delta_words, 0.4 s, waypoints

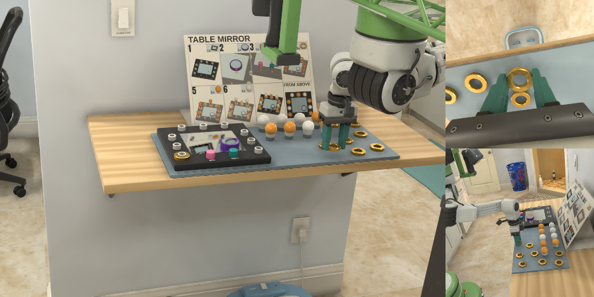R 350 682 1566, 0 100 0, -96 0 -28, 40. Base. Camera 730, 2 41 91, 100 -5 0

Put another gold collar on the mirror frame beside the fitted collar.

R left 142 up 21 near 15 tipaway 0 close 10 B500500500
